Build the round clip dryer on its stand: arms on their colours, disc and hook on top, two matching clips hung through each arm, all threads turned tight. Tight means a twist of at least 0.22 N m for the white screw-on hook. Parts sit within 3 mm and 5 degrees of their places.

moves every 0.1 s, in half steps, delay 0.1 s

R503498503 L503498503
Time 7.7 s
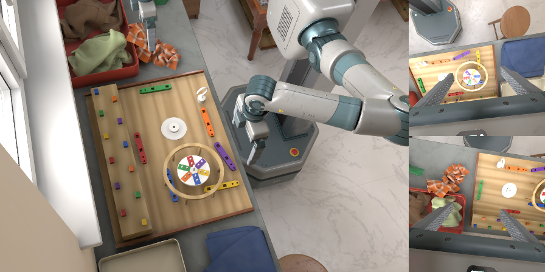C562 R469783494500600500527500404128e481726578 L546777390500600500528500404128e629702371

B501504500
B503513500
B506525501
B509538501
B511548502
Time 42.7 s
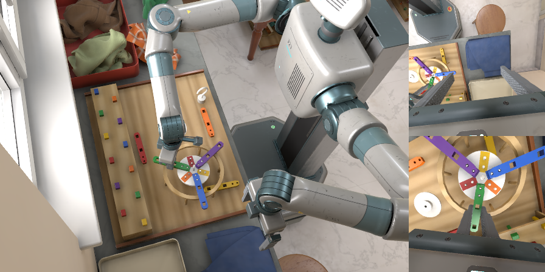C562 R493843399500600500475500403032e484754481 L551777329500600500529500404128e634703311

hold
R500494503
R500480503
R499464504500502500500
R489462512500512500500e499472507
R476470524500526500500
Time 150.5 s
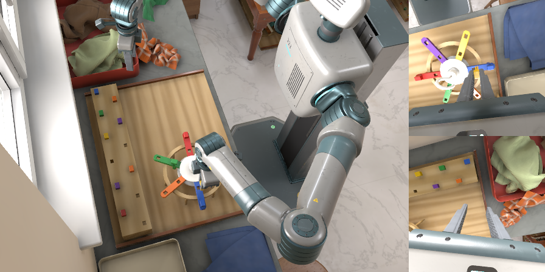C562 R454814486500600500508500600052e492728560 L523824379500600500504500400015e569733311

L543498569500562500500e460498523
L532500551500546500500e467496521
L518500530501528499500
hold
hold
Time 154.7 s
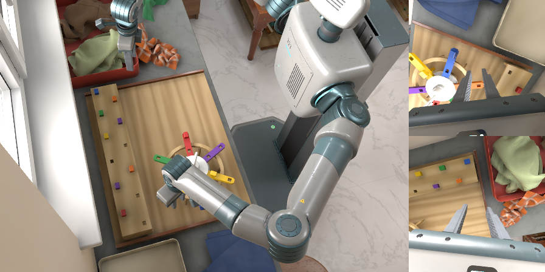C562 R454813486500600500508500600052e492728560 L493832358501600501426501433028e560742314

L365508483497546503500e411528565
L364514490497544503500e402536579
L368522497499542501500e407540585
L385534499497536503500e412546585
L409546502499528504500
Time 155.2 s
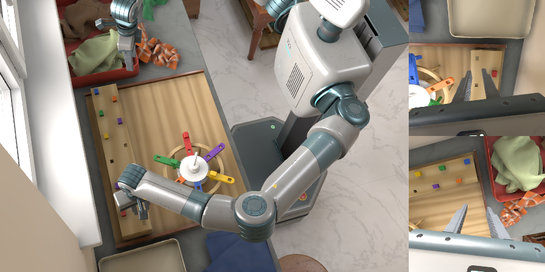C562 R454813486500600500508500600052e492727560 L464836354501600501408501461028e541749330

L445556501499518504500
L472558501
L490542502499504501500
hold
hold
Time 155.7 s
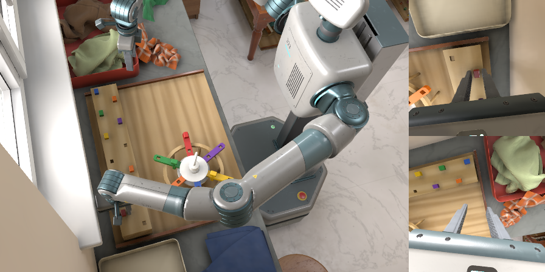C562 R454813486500600500508500600052e492728561 L454846354500600500404500471028e535757337

hold
hold
L504498501
L506498500499500501472
hold
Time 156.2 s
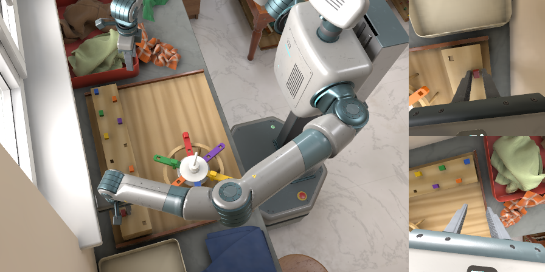C562 R454813486500600500508500600052e492728561 L454847354500600500404500471016e535757336

L503498500
hold
L501494501
L503472500
L503444500
L503414500e501454501
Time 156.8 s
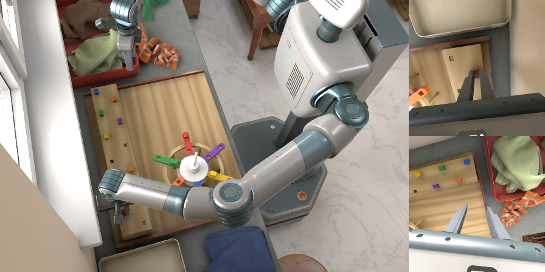C562 R453814486500600500508500600052e492728560 L454843354500600499404499471015e535755336

L507402504e501448501
L524414521e512448492
L548438546501502499500e522458482
L575456576e528462475
L595466597501504499500e528466475
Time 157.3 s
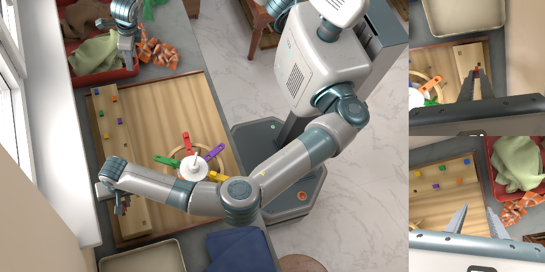C562 R454813486500600500508500600052e492728561 L459828359499600499404499472015e540743332

L607470611501504499500e526464480
L612474618501504499500e518466489
L613478616501504499500e510470498
L615482617e502472507
L613484616503504497500e494474516
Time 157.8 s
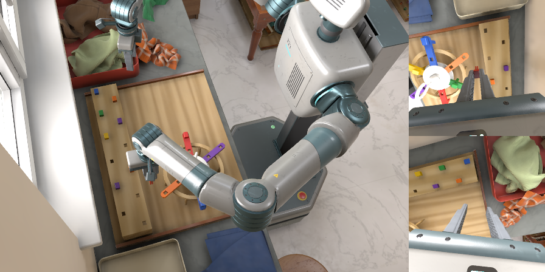C562 R454813486500600500508500600052e492728560 L481822383498600499403498474015e545735329

L612488618503504497500
L607494611503504497500
L600504601501504499500
L576516577
L552524553501502499500
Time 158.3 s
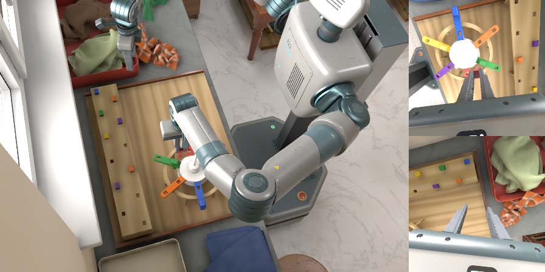C562 R454813486500600500508500600052e492728560 L504820407499600499403499477015e541731335

L527522527
hold
hold
L503498500
hold
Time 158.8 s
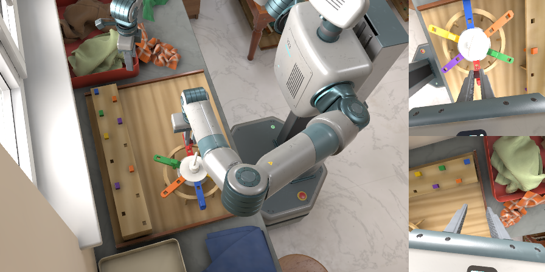C562 R454814486500600500508500600052e492728560 L509824412500600500403500478015e539732336

L503500500
L501510499e496502504
L500520497500498500500
L500522497
L501520499
hold
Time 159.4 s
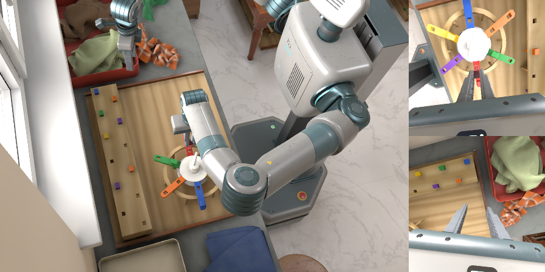C562 R453814486500600500508500600052e492728560 L508827412500600500403500477015e538734337

hold
L503500500
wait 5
L503498497
hold
hold
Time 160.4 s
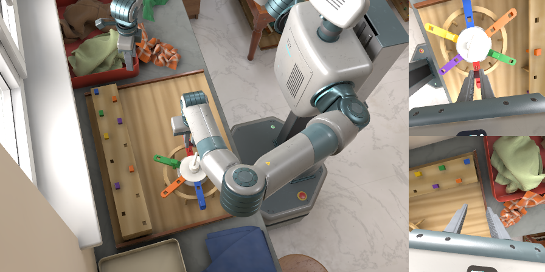C562 R454814486500600500508500600052e492728560 L508828412500600500403500477015e538734336

hold
L503522500
L503546500
L503564500
L501560499
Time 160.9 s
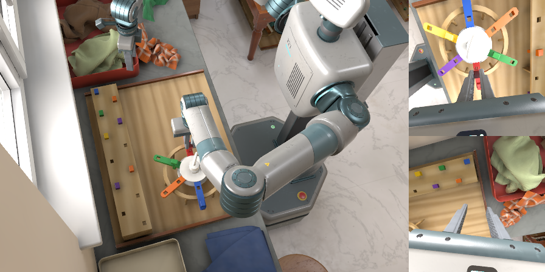C562 R454813486500600500508500600052e492728560 L509833412500600500403500477015e537739337

L501542499
hold
hold
hold
hold
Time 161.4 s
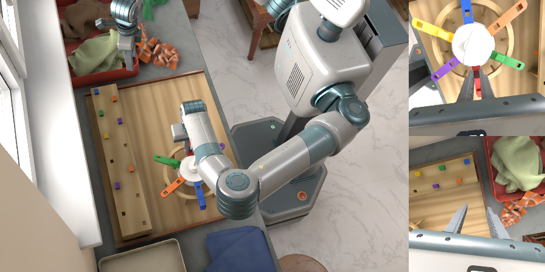C562 R454813486500600500508500600052e492728560 L508840412500600500403500477015e536742337

L501498499
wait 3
L501500499500500500513
hold
hold
L503498500
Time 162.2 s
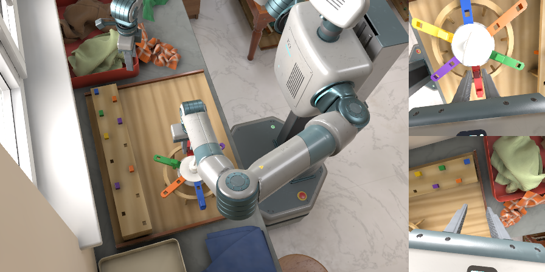C562 R454814486500600500508500600052e492728560 L508840411500600500403500477028e536743337

L503496500
L503480500
L500462500
L481452494
L457458485500498500500
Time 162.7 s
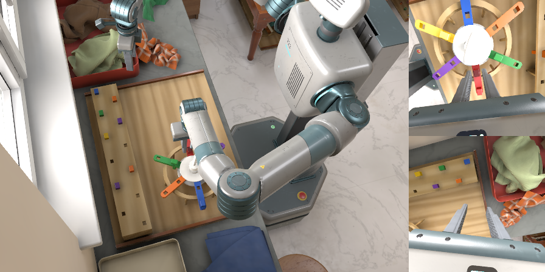C562 R454813486500600500508500600052e492728560 L508835411500600500403500477028e537740337

L418472472
L386486459500496500500e489506512
L365500453500496500500e479516524
L356510451499494501500e470528533
L357520449e464540540
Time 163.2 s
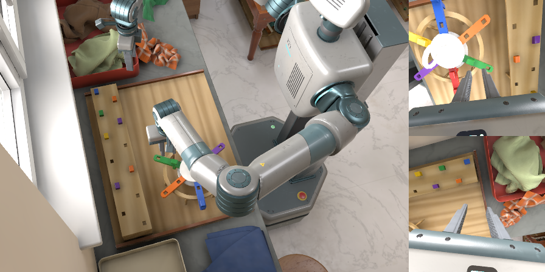C562 R453814486500600500508500600052e492728560 L483832403501600500403501474028e534741340

L363528452500496503500e461548546
L382538458500496503500e460550550
L409548469e467552546
L444554482e476546535
L473558489
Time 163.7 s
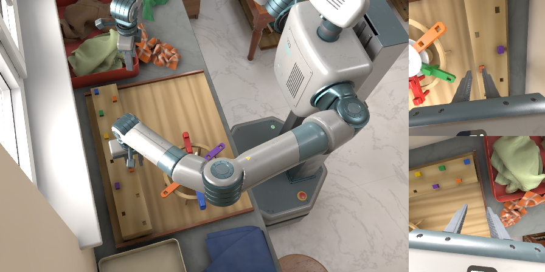C562 R453814486500600500508500600052e492728560 L459841395501600500404501472028e527751349

L491544495
hold
hold
L503500500
hold
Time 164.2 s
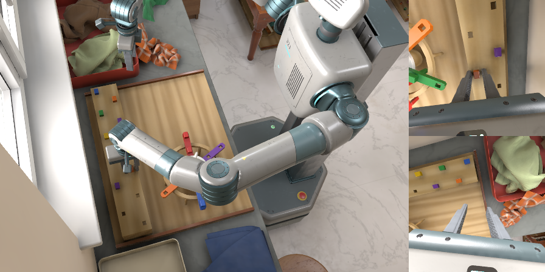C562 R454813486500600500508500600052e492728561 L458847394500600500404500472028e526754350

L503500500500500500472
hold
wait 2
L503498500
L503478500
L503454500
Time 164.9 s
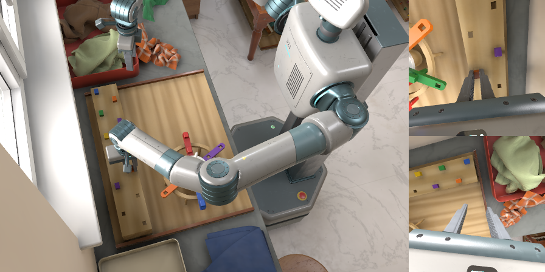C562 R454814486500600500508500600052e492728561 L458847395500600500404500472015e526754350

L501424499
L504408498500496500500e504452498
L511414491500482500500e510448492
L522436485500464500500
L536460476500442500500
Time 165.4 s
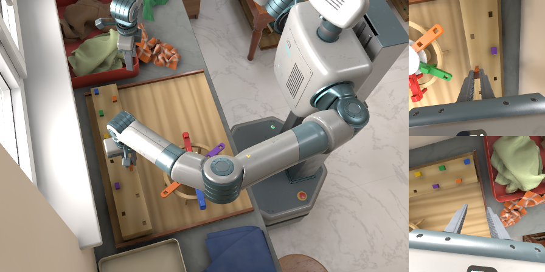C562 R454813486500600500508500600052e492727560 L458831394500600500406500466015e529744347

L542470468500424500500
L551476462500412500500e532474459
L553478462501408499500e535474459
L553482462501406499500e536474460
L553486462501404499500e538474461
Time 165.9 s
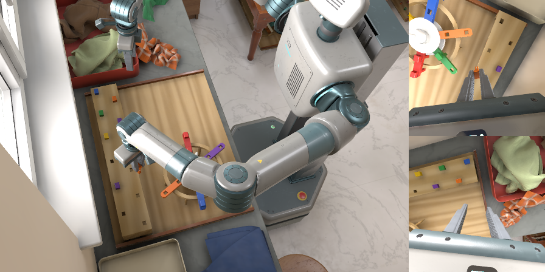C562 R454814486500600500508500600052e492728560 L468825387499600500442499419015e537737338

L553488462500404500500
L552488463500406500500
L552490463500406500500
L553492462501404499500e539482465
L553494462501404499500e541480467
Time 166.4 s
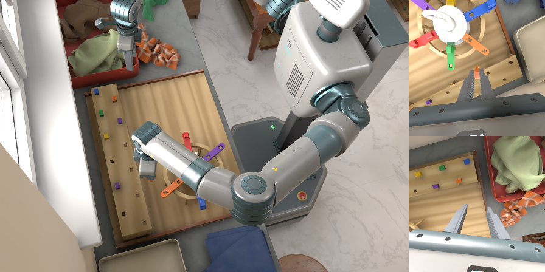C562 R454813486500600500508500600052e492728560 L479823379499600500510500401015e546732329

L551496462501406499500
L544502470500422500500
L534506477500440500500
L521508486500464500500
L511504494
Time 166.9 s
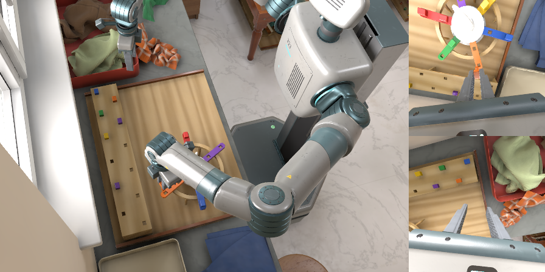C562 R454813486500600500508500600052e492728560 L488824372499600500567500425015e553729323

hold
L503498500500498500500
hold
hold
L501510501
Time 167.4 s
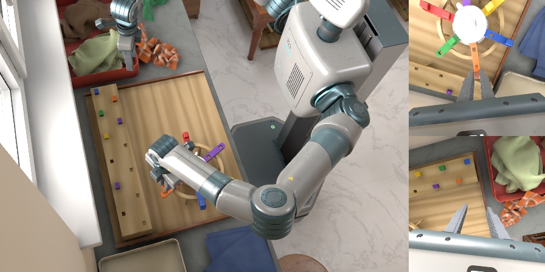C562 R454813486500600500508500600052e492728560 L489824371500600500569500427015e554729322

L502520504
L502524504
L501520501
L503512500
hold
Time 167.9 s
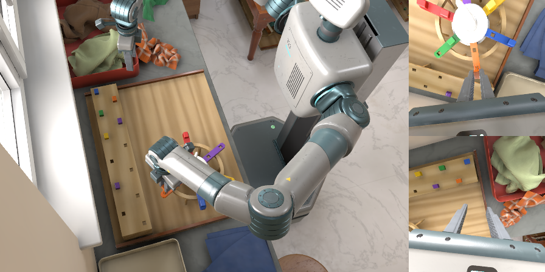C562 R453814486500600500508500600052e492728560 L489828372500600500569500427015e552732323

hold
hold
L501522501e489510506
L501546501e482524508
L503562500e481534507
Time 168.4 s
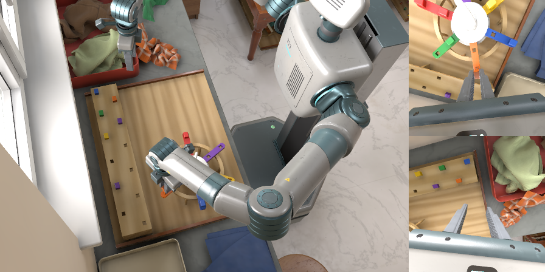C562 R454813486500600500508500600052e492728560 L489832372500600500569500427015e551733323

L501560499e482538505
L501540499e489524503
Le492516503
hold
hold
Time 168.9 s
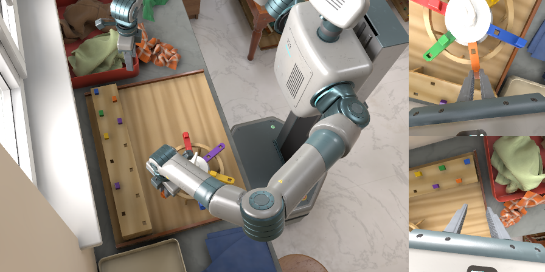C562 R454813486500600500508500600052e492728560 L489840372500600500569500427015e550737323

hold
L503500500500500500513
hold
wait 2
L501494501
L501478501
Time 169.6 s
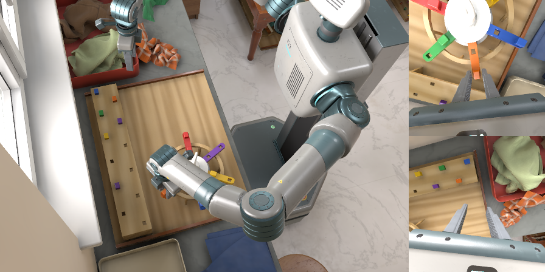C562 R454813486500600500508500600052e492728560 L489840371500600500569500427028e550737323

L499460501500498500500
L490452502500492500500
L475460504500480500500
L451478510500462500500
L430494512500444500500e447504549
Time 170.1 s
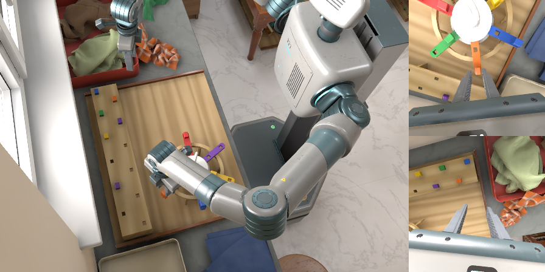C562 R454813486500600500508500600052e492728560 L486833372500600500574500433028e549734325

L414506514500434500500e438512560
L407514516500430500500e435520566
L407520516499428501500e435530568
L407522516499428501500e438534571
L409524514500428503500e437538575
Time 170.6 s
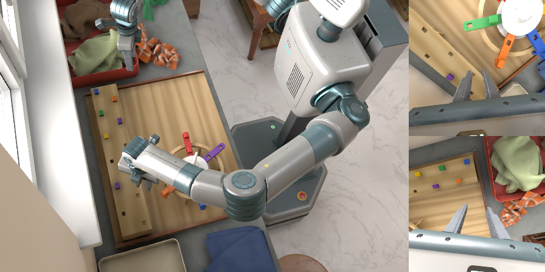C562 R453814486500600500508500600052e492728560 L466835375501600500597499477028e535738339

L410526513500430503500
L418532513500438503500
L433534512500448503500
L458540508499466501500
L482540502
